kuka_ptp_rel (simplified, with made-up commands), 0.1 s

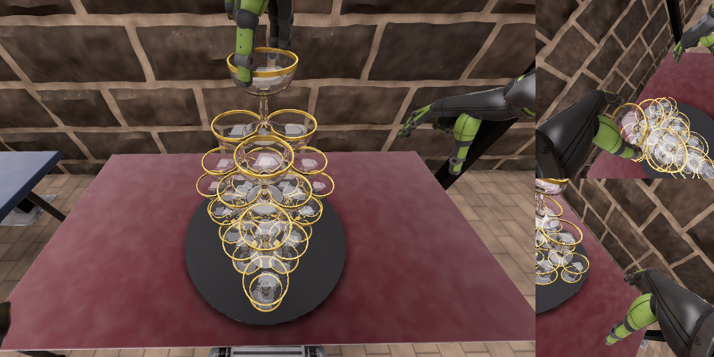R joints 91 80 -63 117 92 -79 18, 421 -323 276, -1 0 -100, 94 35 0, 96, tips 15 -12 123, 24 106 124, 6 106 125, -10 41 66, -21 39 60. L joints 124 22 -69 98 96 -97 56, 390 4 449, 0 1 -100, -91 42 0, 82, tips 16 2 125, 23 -94 126, 6 -95 126, -10 -43 56, -22 -42 51. Torso joints 297. Base. Head 0 48. Camera 100 -2 545, 67 0 -74, 0 -100 0

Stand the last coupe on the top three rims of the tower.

L: GRIP(67.0)
L: SET_thumb({thumb_x -0.6, thumb_y 4.1, thumb_z -0.7})
L: SET_index({index_x 0.5, index_y -1.8, index_z -0.9})
L: SET_middle({middle_x 0.1, middle_y -1.3, middle_z 0.9})
